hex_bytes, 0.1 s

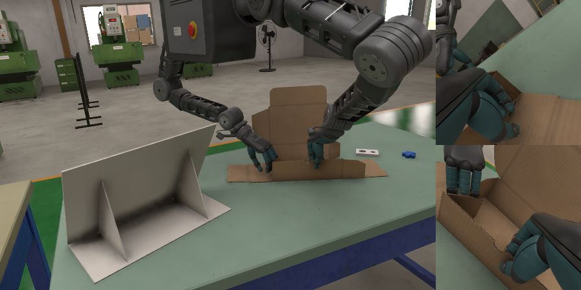R 301 463 997, 1 100 0, -16 0 99, 0, tips 16 40 123, 20 53 125, 5 50 123, -12 48 122. L 134 494 1061, 22 97 -2, -71 18 68, 20, tips 15 -29 124, 21 -64 125, 4 -64 125, -12 -64 121. Base. Camera 521, -2 35 94, 100 7 0

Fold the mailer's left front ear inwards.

800800800800800800FFF8008008008008008008008008008008008007C874E8237DD84E78ECA88008008008008008008008008008017F4800800800800
